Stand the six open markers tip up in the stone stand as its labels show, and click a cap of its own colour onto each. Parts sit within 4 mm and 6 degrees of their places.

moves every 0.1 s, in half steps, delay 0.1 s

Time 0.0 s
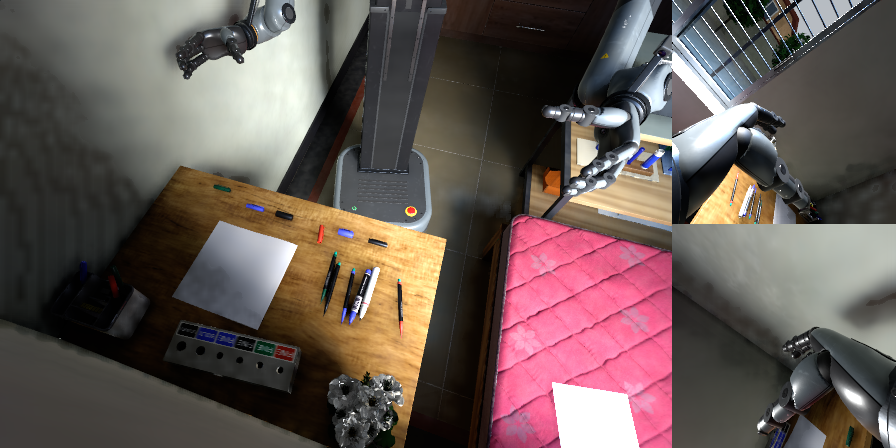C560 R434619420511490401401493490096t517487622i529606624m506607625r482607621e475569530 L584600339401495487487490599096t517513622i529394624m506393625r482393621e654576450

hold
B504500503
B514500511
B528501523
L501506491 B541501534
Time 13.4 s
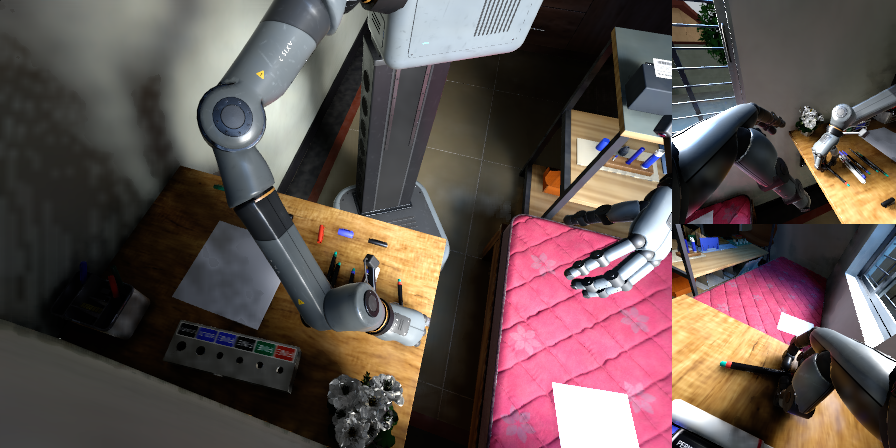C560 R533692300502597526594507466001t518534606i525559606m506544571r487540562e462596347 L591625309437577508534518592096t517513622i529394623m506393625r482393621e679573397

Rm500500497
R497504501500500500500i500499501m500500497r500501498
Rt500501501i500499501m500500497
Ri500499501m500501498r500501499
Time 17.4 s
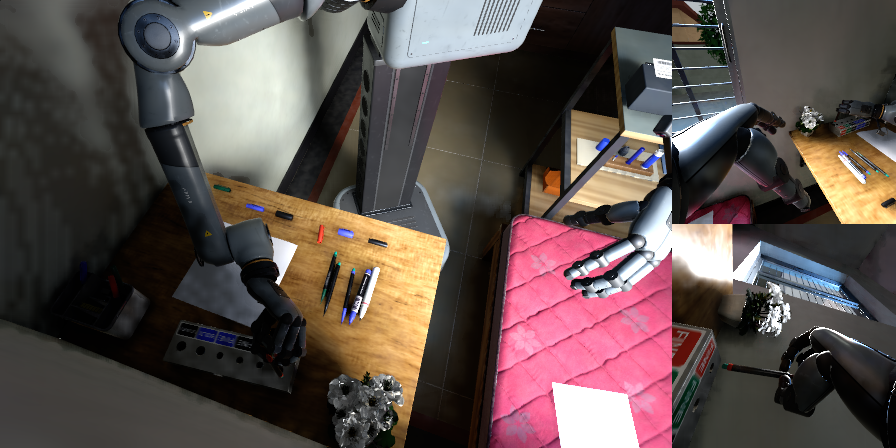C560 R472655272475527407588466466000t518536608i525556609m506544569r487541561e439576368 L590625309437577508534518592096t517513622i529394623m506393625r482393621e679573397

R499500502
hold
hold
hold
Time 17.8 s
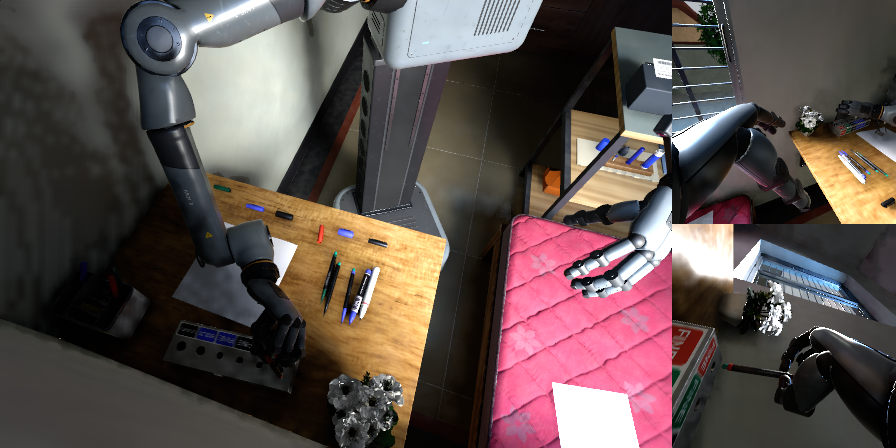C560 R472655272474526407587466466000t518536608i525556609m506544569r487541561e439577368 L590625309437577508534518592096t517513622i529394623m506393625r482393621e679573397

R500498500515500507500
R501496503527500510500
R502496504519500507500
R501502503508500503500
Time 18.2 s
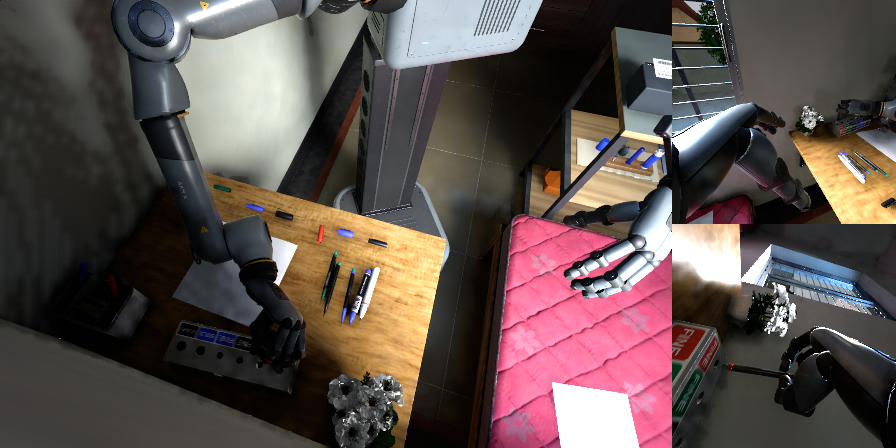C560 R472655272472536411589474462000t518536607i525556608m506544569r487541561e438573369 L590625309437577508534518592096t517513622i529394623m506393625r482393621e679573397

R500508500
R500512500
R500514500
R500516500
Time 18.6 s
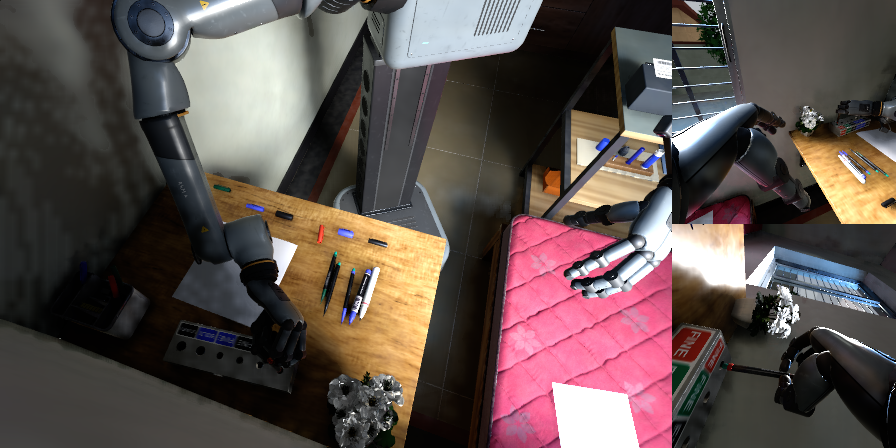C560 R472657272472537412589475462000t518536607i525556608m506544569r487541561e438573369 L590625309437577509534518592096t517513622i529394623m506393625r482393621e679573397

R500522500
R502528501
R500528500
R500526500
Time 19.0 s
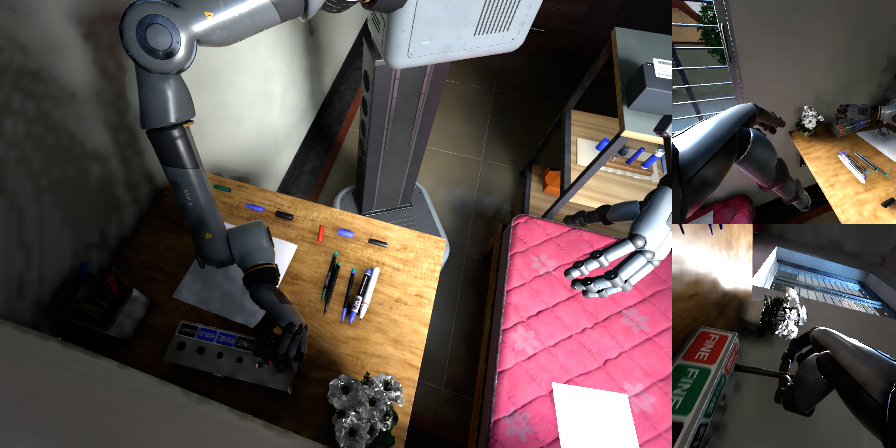C560 R473663272472537411589475462000t518536608i525556608m506544569r487541561e439576367 L590625309437577508534518592096t517513622i529394623m506393625r482393621e679573397

R499518502
R502510501
R500504500
hold
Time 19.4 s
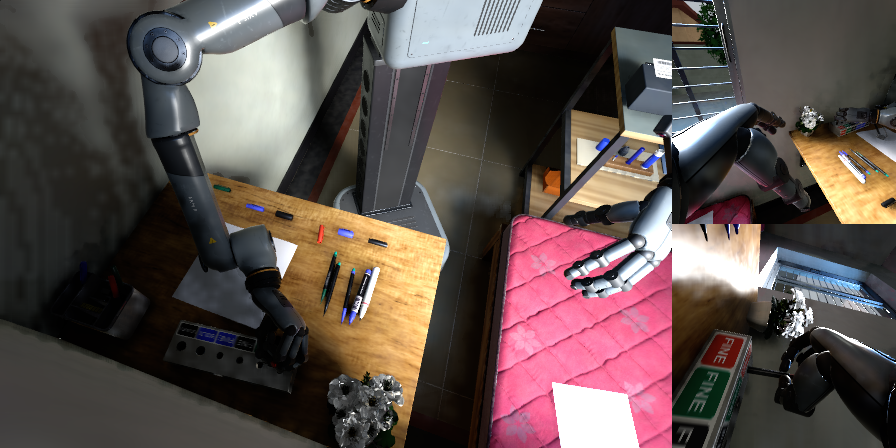C560 R473666272472537411589475462000t518536608i525556608m506544569r487541561e440580366 L590625309437577508534518592096t517513622i529394623m506393625r482393621e679573397

hold
R500500500
R500502500t500501500i500499500
R501502503t500499500i500501500
R503500507t500498500i500502500
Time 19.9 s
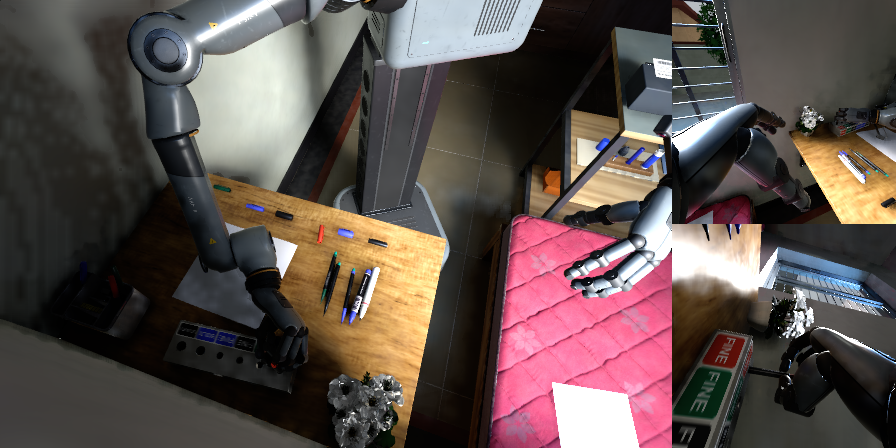C560 R472666272472537411589475462000t517536608i525556609m506544569r487541561e440580366 L590625309437577508534518592096t517513622i529394623m506393625r482393621e679573397

R506496520t500497500i500503500
R511490535t500496500i500504500m500500501r500500501
R518486540507500497500t500496500i500504500m500500503r500499503
R524484537516500494500m500500505r500499504
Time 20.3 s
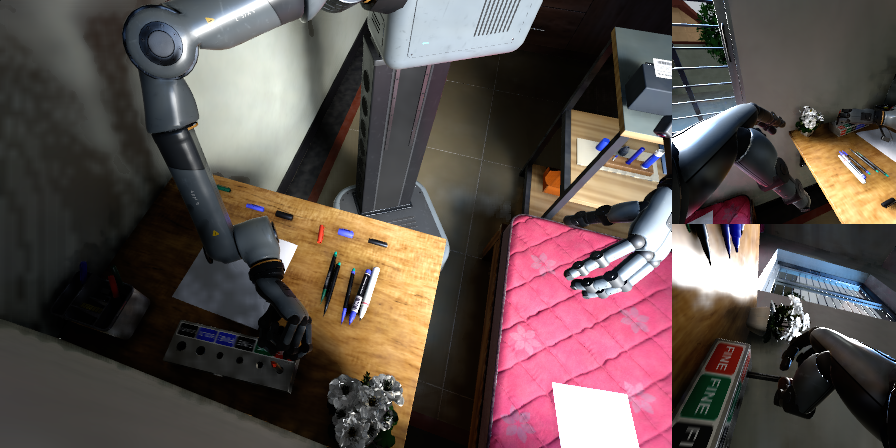C560 R474665278472538412589475461003t517533608i525560609m506544569r487541561e439578368 L590625309437577509534518592096t517513622i529394623m506393625r482393621e679573397

R531484534523500491500r500500504
R538486534529500488500t500498500i500502500m500500503r500500503
R542490531533500485500t500493501i501507500r500500502
R542492527533500485500t500488500i501512500m500500501
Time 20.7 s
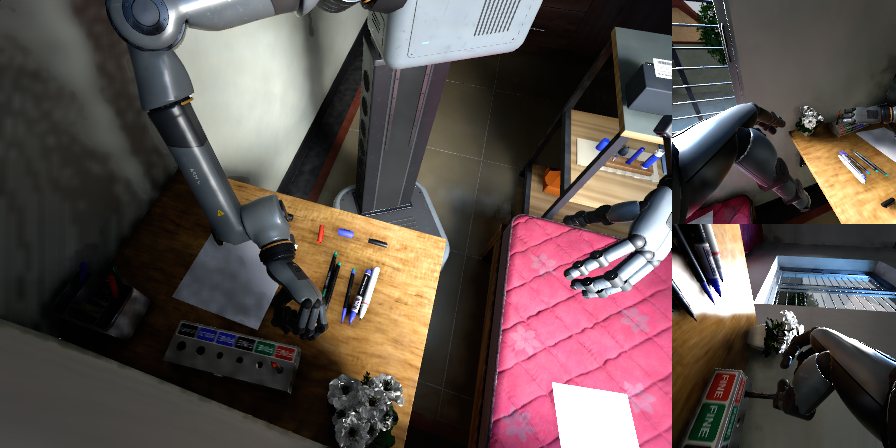C560 R482663286475556421587477456007t517530608i525563609m506544574r487540566e437571372 L590625309437577509534518592096t517513622i529394623m506393625r482393621e679573397

R544494523532500487500t500486502i501516503
R544498523532500487500t500484509i502518511
R545498522533500485500t499484514i501517516
R544500521533500485500t500487513
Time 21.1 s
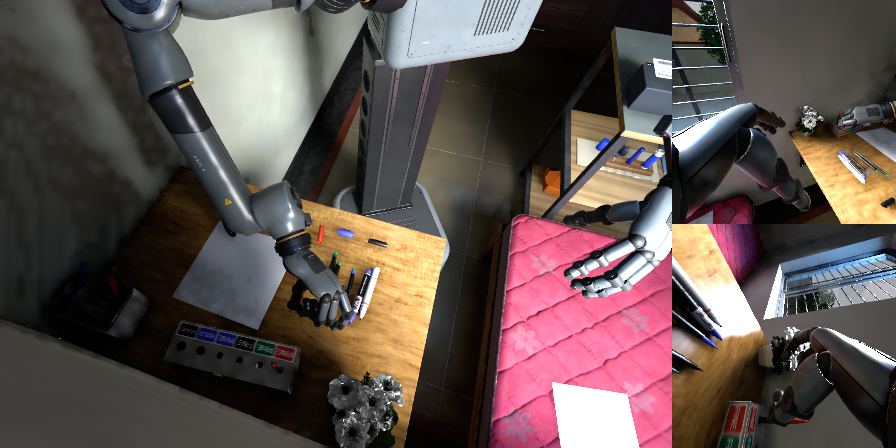C560 R491663292482576438585480451034t517513614i527583617m506544574r487540566e436566374 L590625309437577508534518592096t517513622i529394623m506393625r482393621e679573397

R544502521533500485500t500493507i500504505
R547502520533500485500
R547504520532500487500
R544508516532500487500
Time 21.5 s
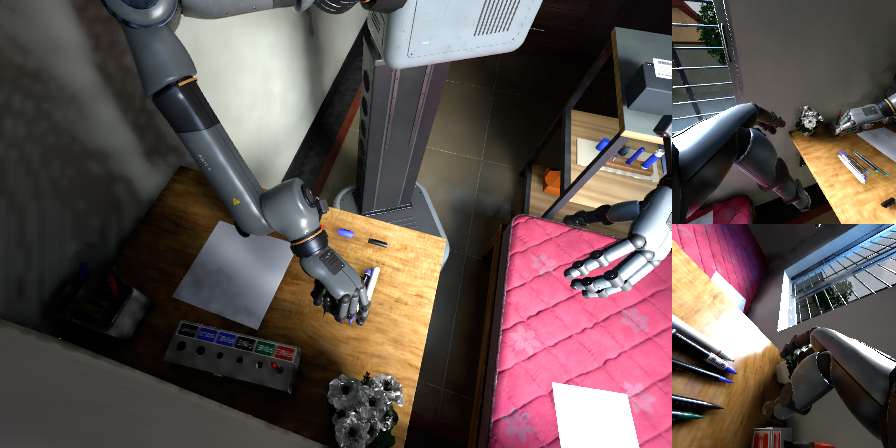C560 R501664297490591459583484446047t517503624i528590625m506544574r487540566e437565373 L590625309437577508534518592096t517513622i529394623m506393625r482393621e679573397

R544510516533500485500t500499500
R544510516532500487500
R543512515532500487500
R544514513532500487500
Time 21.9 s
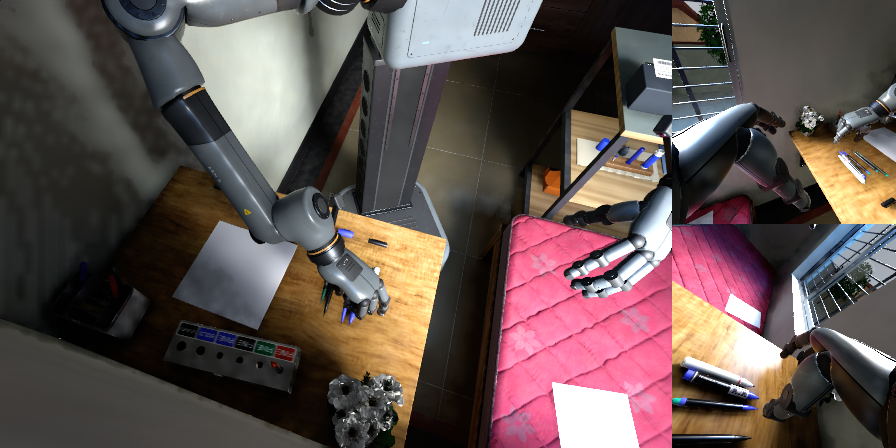C560 R511666302499598482582490443048t517503624i528590625m506544574r487540566e439566368 L590625309437577508534518592096t517513622i529394623m506393625r482393621e679573397

R541518514532502487500e511530476
R539522513533502485500e512540477
R535528513533500485500
R535532508530500486500
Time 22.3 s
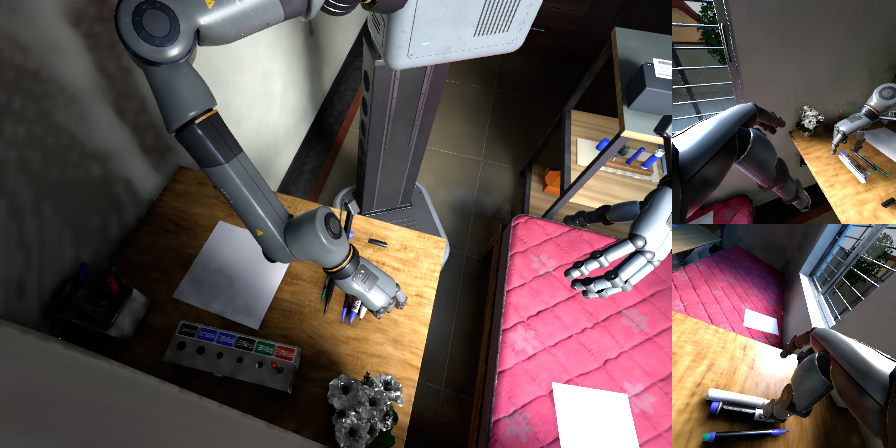C560 R521671306509599508580497441048t517502624i528590625m506544574r487540566e442571362 L590625309437577508534518592096t517513622i529394623m506393625r482393621e679573397

R525536506521500490500
R514532504510500495500
R505520503506500499500
hold
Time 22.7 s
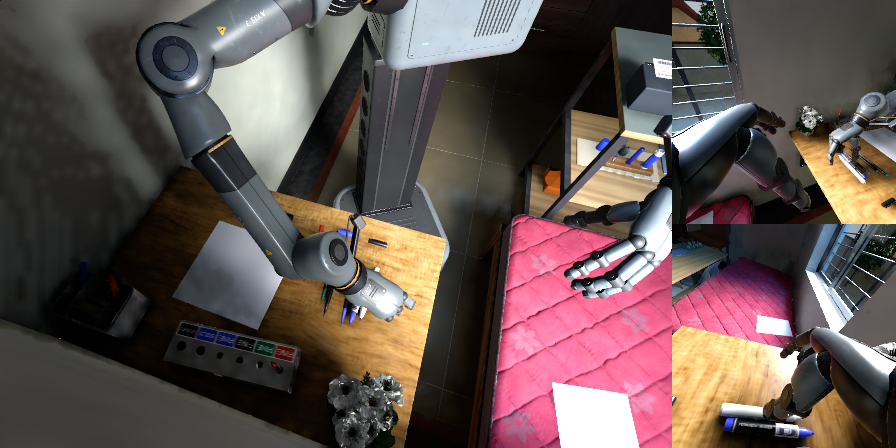C560 R525678308515596522580501441048t517502624i528590625m506544574r487540566e446580358 L591625309437577508534518592096t517513622i529394623m506393625r482393621e679573397

hold
hold
hold
R493514500
R488526500
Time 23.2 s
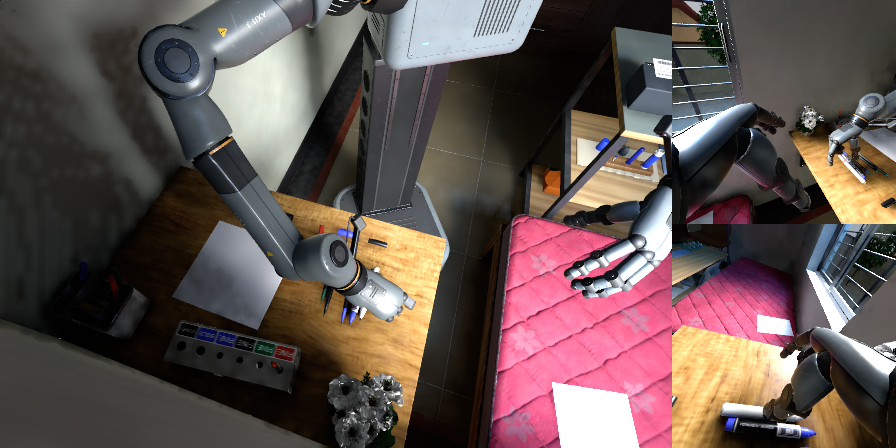C560 R525678308515596522581501441048t517502624i528590625m506544574r487540566e446581358 L590625309437577508534518592096t517513622i529394623m506393625r482393621e679573397

R493528500
R496522500
R499516502
R503510499
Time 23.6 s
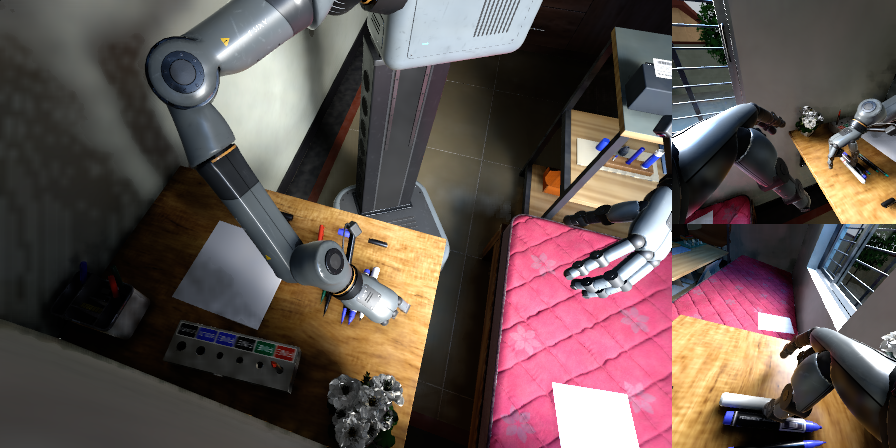C560 R524684308515596523581501441048t517502624i528590625m506544574r487540566e446585358 L590625309437577508534518592096t517513622i529394623m506393625r482393621e679573397

R510502495
R520498491
R525500490t500502500
R527502491
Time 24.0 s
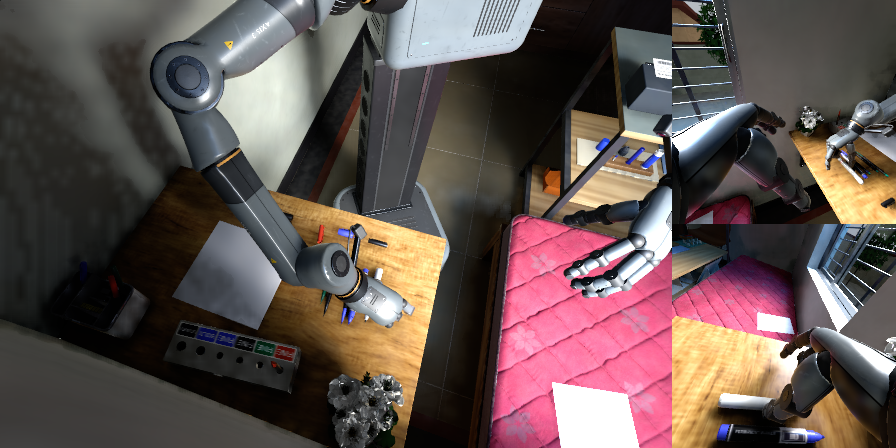C560 R527684306515596523581501441049t517502624i528590625m506544574r487540566e448586357 L590625309437577508534518592096t517513622i529394623m506393625r482393621e679573397

R525502490
R524502492
R515492495
R501482498
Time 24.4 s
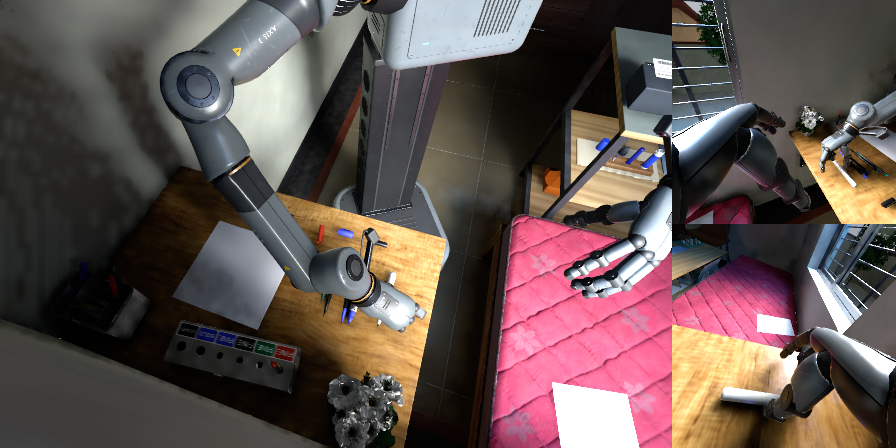C560 R532685305515596523581501441048t517503624i528590625m506544574r487540566e451587353 L590625309437577508534518592096t517513622i529394623m506393625r482393621e679573397

R479486508t500499500
R462498516
R468512513
R484520506
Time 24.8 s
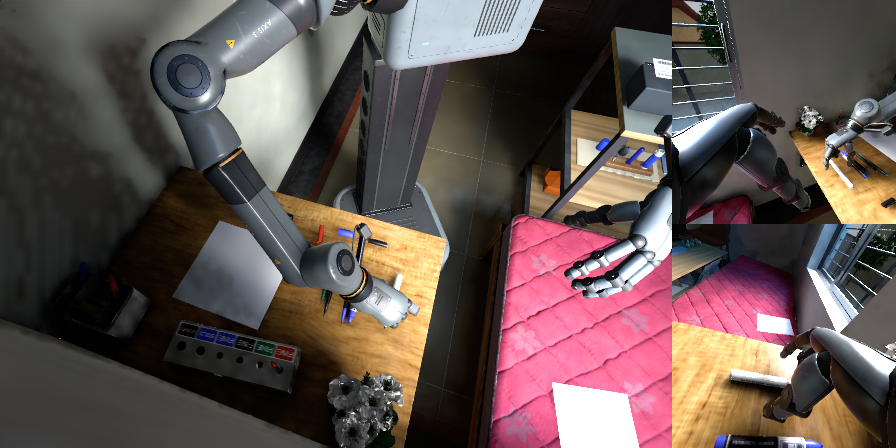C560 R527683306515596522580501441048t517502624i528590625m506544574r487540566e449584355 L591625309437577508534518592096t517513622i529394623m506393625r482393621e679573397

R496522502
R503516499
R507508497
R509502496
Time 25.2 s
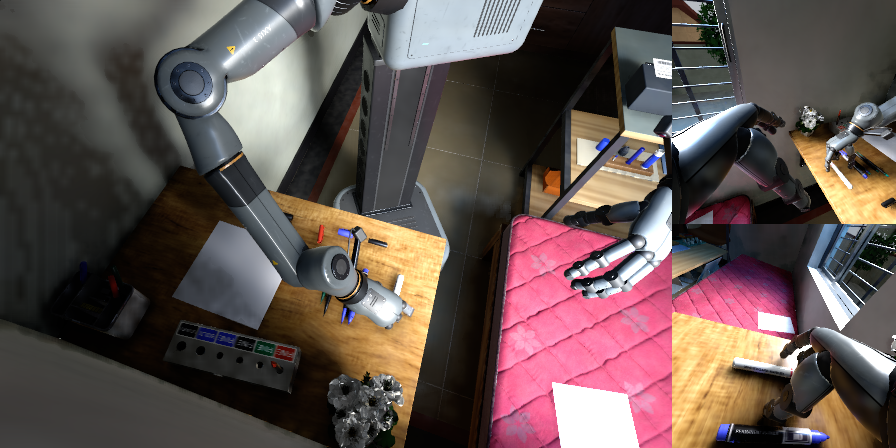C560 R526687307515596523580501441049t517501624i528590625m506544574r487540566e448587357 L591625309437577509534518592096t517513622i529394623m506393625r482393621e679573397

R511502498t500502500
R512502496
R512502496
R510502495t499503500
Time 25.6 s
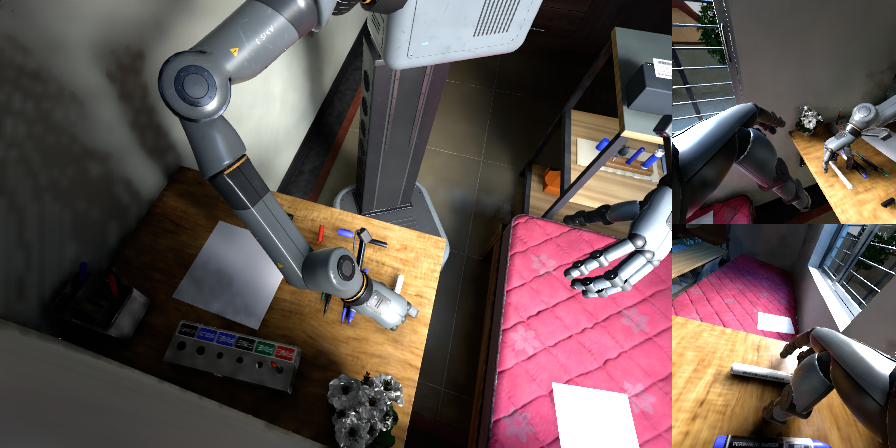C560 R529687306515596523581501441050t517501623i528590625m506544574r487540566e450588355 L590625309437577508534518592096t517513622i529394623m506393625r482393621e679573397

R510502495t499504500
R512502496
R512502496
R512498496t500504499i500498497
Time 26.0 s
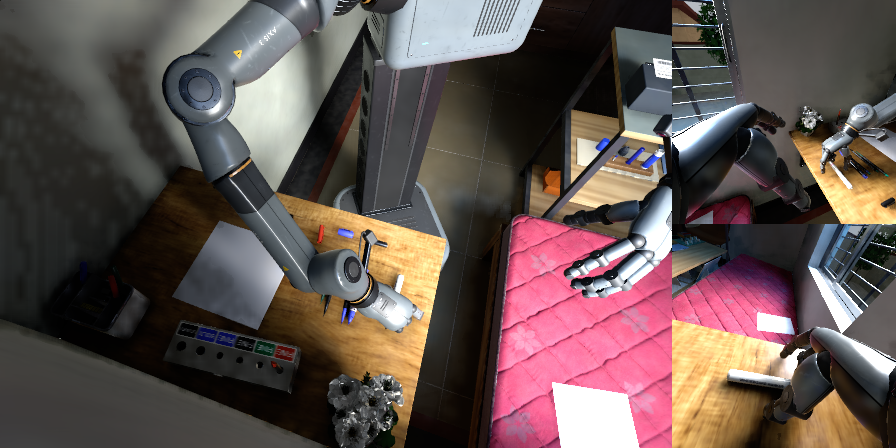C560 R531687305515596523580502441049t516501623i528590625m506544574r487540566e452588353 L590625309437577508534518592096t517513622i529394623m506393625r482393621e679573397

R509488496t501508494i500492490
R501476498t501512485i499488484
R487476499501502503500t500510486i499489487
R474482496503502507500t500508490i499490493
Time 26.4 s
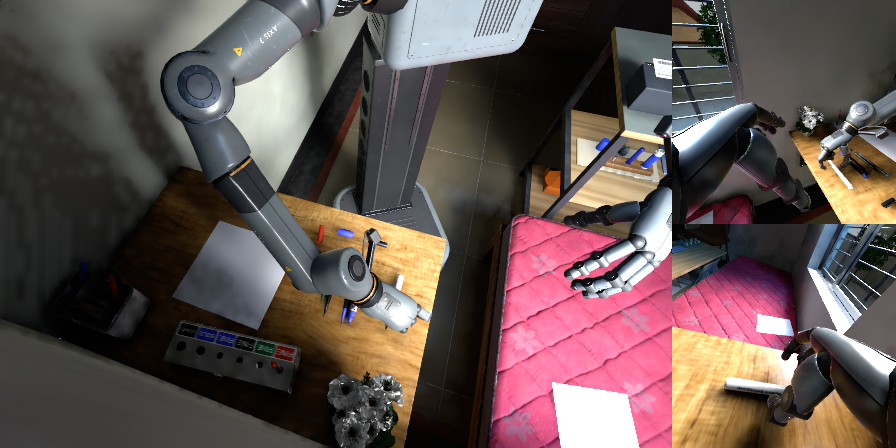C560 R532684304515596522580502440032t517513614i527579613m506544574r487540566e452586352 L591625309437577509534518592096t517513622i529394623m506393625r482393621e679573397

R470484495505500508500t500509497i499490499
R473486495503500507500t500506499i499495500
R483492497501500506500i500495500
hold
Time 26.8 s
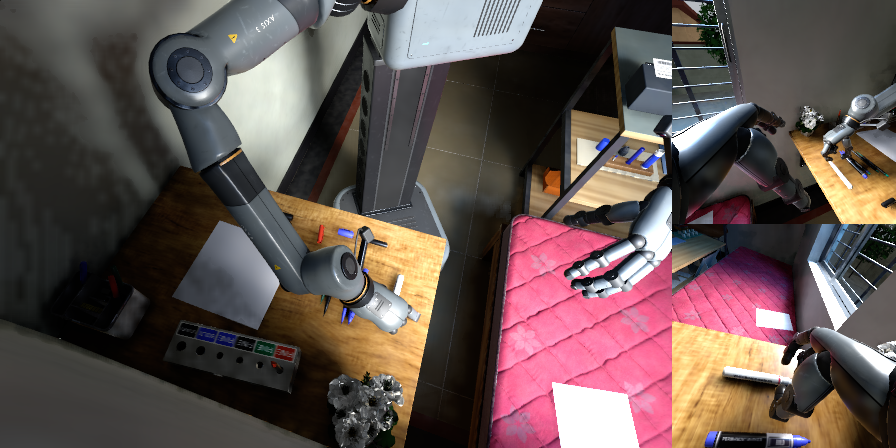C560 R526681303510596524580507440018t517522608i526569609m506544574r487540566e451580352 L590625309437577508534518592096t517513622i529394623m506393625r482393621e679573397

Rt500501500
Rt500502500
Rt500503500
Rt500500499i500498499
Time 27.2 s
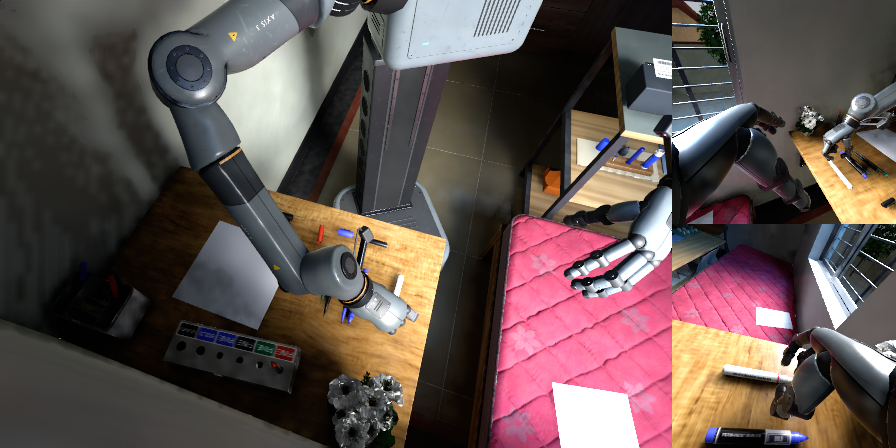C560 R526681303509597524580508440015t517524608i526567609m506544574r487540566e451579352 L590625309437577508534518592096t517513622i529394623m506393625r482393621e679573397

Rt500503499i499495498m500500498r500500499
Rt500501500i500499500m500500501r500500501
Rt500504500i500498500m500500499r500500499
Rt500500501i500503501m500500501r500500501
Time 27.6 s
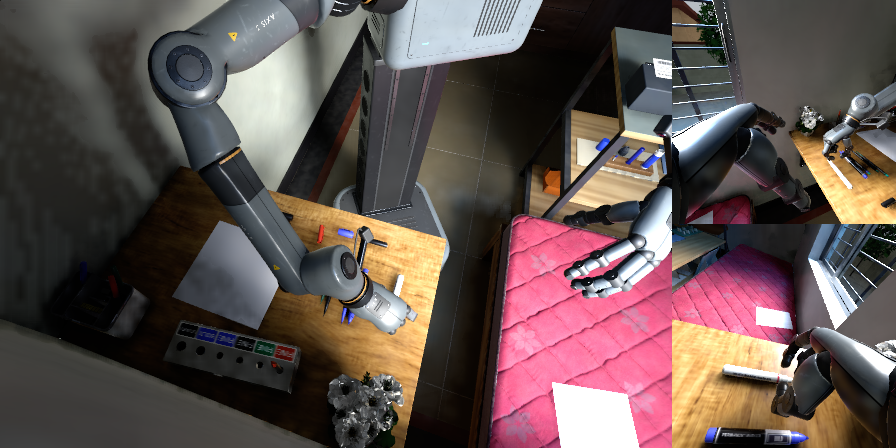C560 R526681303509597524580508440011t517526607i526564608m506544574r487540566e451579352 L590625309437577508534518592096t517513622i529394623m506393625r482393621e679573397

hold
Rt500499500m500500501
hold
hold
R509528501500498500500
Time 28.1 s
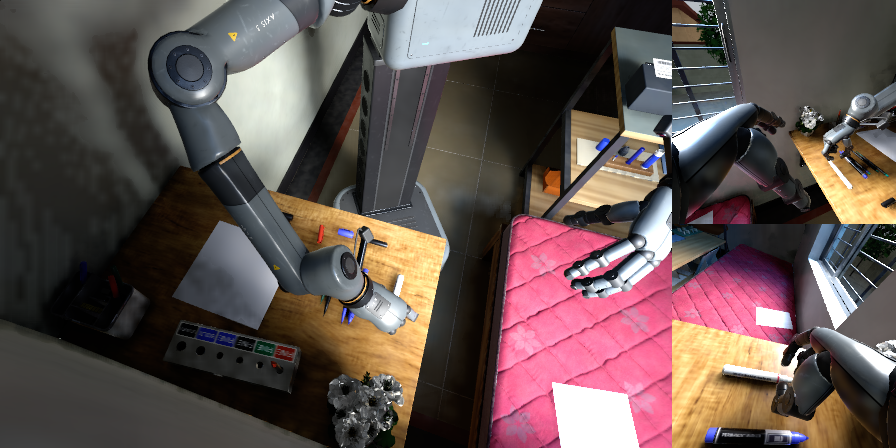C560 R526681303509597524580508440012t517526607i526566609m506544575r487540567e451579352 L590625309437577508534518592096t517513622i529394623m506393625r482393621e679573397

R519552500
R516548501500498500500
R504532500t500503500i500498500
R500520500t500505500i500495500
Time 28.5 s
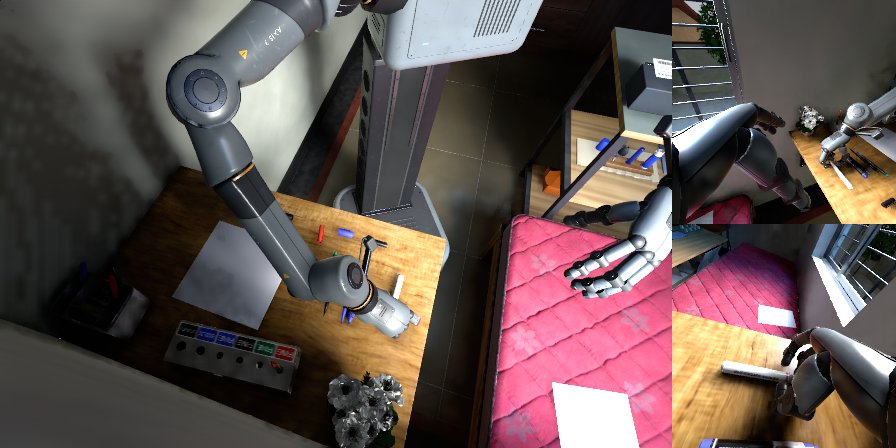C560 R528689303509596525581508441012t517526607i526566609m506544575r487540567e454586350 L591625309437577508534518592096t517513622i529394623m506393625r482393621e679573397

R499512502
Ri500496500
R499506502t500498500i500496501
Rt500496500i500496501
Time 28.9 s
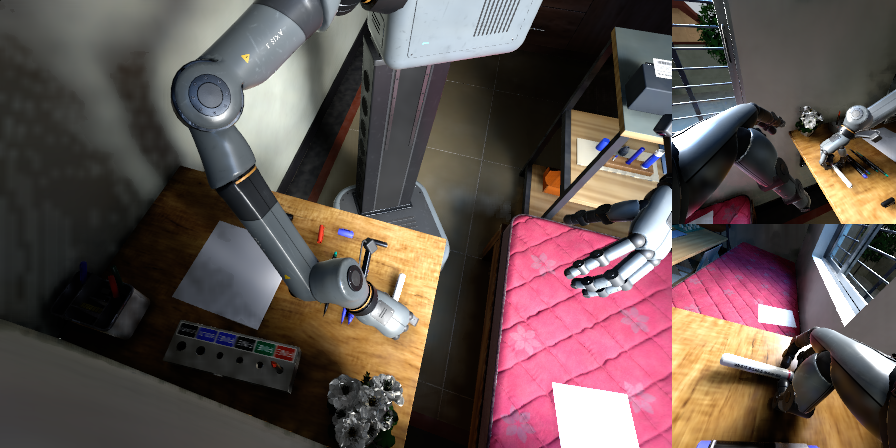C560 R528691303509597524581507441006t518530608i525561608m506544574r487540567e455588350 L591625309437577508534518592096t517513622i529394623m506393625r482393621e679573397

Rt500497500i500496501
Ri500496500
Ri500496500
Rt500501500i500500501
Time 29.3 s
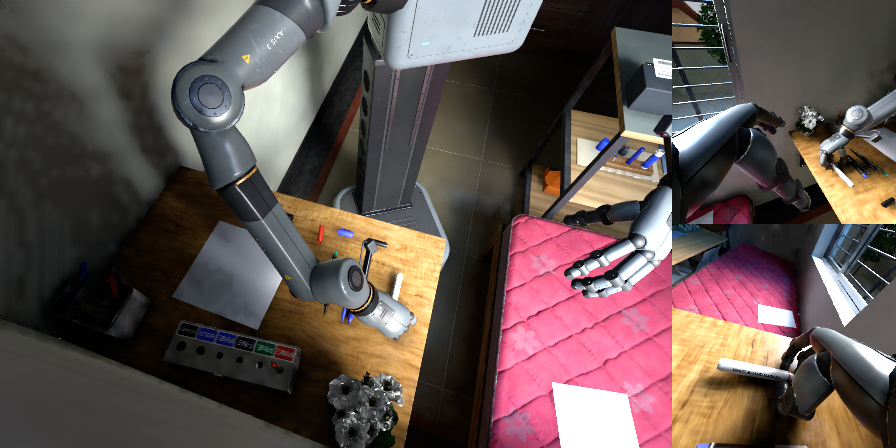C560 R529691303509597524581507441006t517527607i525556608m506544574r487540567e455588350 L591625309437577508534518592096t517513622i529394623m506393625r482393621e679573397

R496498502t500503499i500499499m500500499r500500498
R496490502t500504499i500498499m500500497r500500497
R499480502t501504499i500496498
R499472502t500502500i500497499m500500497r500500497
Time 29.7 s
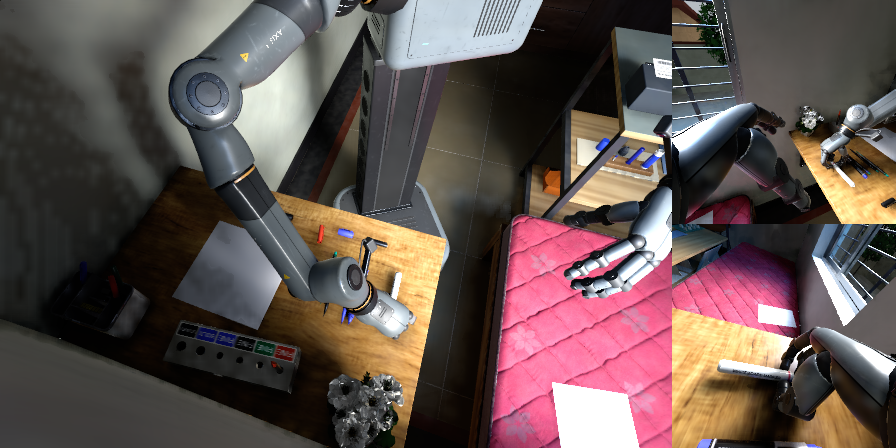C560 R528690303509597525580508441004t517529607i525556609m506544573r487540565e454587350 L590625309437577509534518592096t517513622i529394623m506393625r482393621e679573397

R497466501493502500500m500500497r500500497
R493462500485502502500m500500497
R485464498475502506500r500501498
R478466498470504507500
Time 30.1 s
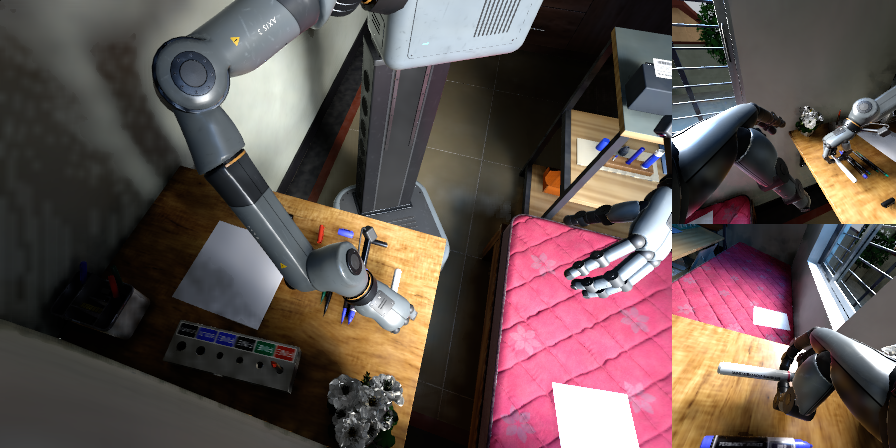C560 R527682303508598516580504440004t517529608i525556609m506544569r487540562e451581352 L590625309437577509534518592096t517513622i529394623m506393625r482393621e679573397

R473470497467506507500
R470474495465506506500
R467478493465506506500
R461482494465506506500e484474521
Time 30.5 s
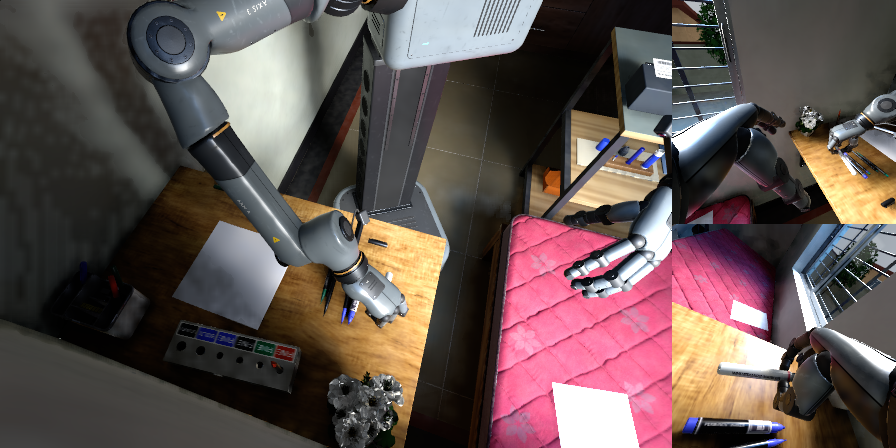C560 R521676301503599490577491437004t517529608i525556609m506544569r487541561e447572356 L591625309437577509534518592096t517513622i529394623m506393625r482393621e679573397

R455480493465506506500e485482524
R450480492465508506500
R443482492465510506500
R435482490466510505500
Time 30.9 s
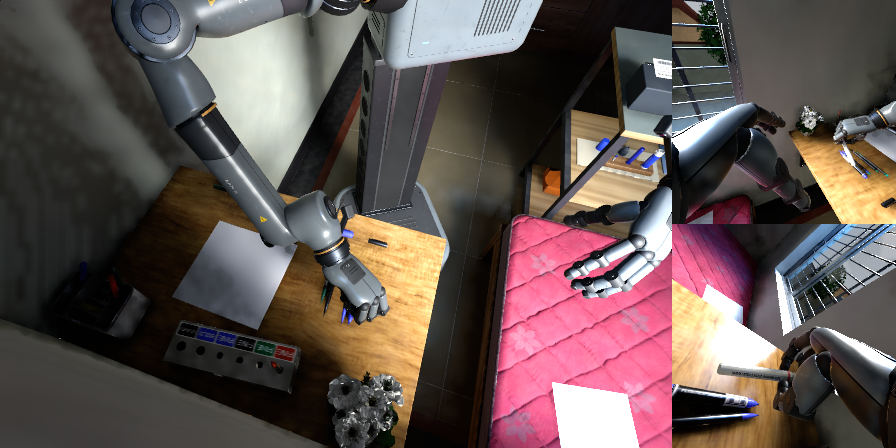C560 R510671298498593464574477437004t517529608i525556609m506544569r487541561e443568362 L590625309437577508534518592096t517513622i529394623m506393625r482393621e679573397

R424480490466510505500t501502499
R415478489467510507500m500500499
R409476487470510507500t501504498i500495498m500500498r500501499
R403476488471510508500r500501498
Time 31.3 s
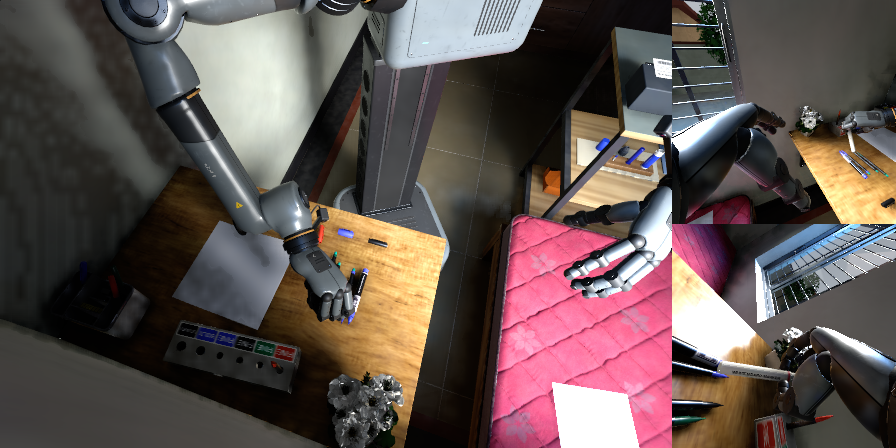C560 R493666295491581442571464439004t517529608i525556609m506544568r487541561e438566369 L590625309437577508534518592096t517513622i529394623m506393625r482393621e679573397

R400476489475508510500t501503499
R400478489478506512500i500497499r500499500
R400478489481504514500m500500501r500499501
R402478490482502517500e499486509
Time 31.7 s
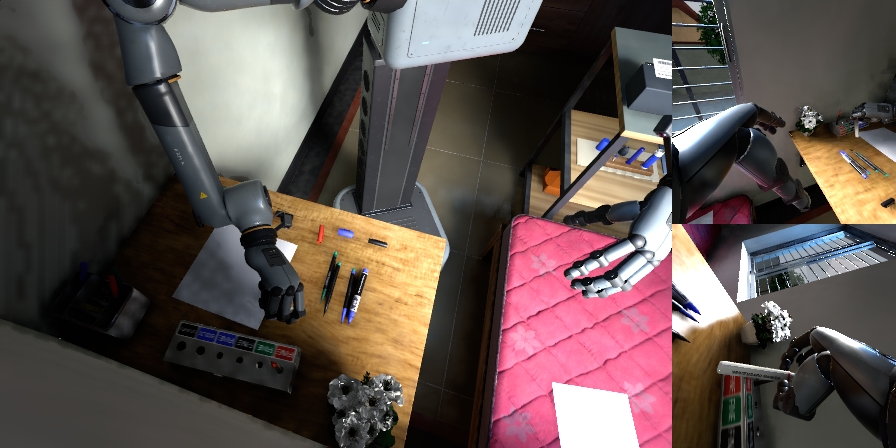C560 R471661291482568429570458442004t517529608i525556609m506544567r487542559e436563375 L590625309437577508534518592096t517513622i529394623m506393625r482393621e679573397

R402478490481500519500i500496498m500500502r500500501
R401480487483498520500
R399484491483496523500
R399484488482494524500
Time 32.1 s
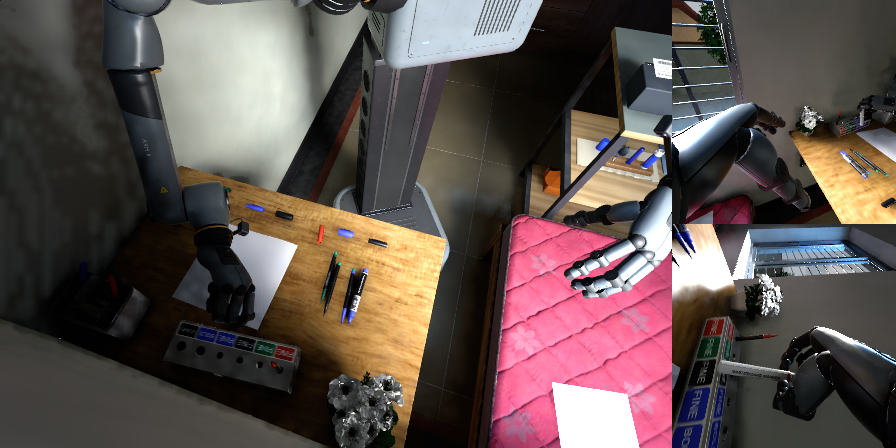C560 R448655288474554420577461449004t517529608i525556609m506544569r487541560e435560378 L591625309437577508534518592096t517513622i529394623m506393625r482393621e679573397

R401490487481494526500
R408496484481492526500
R431504482485494519500
R457510482491496511500
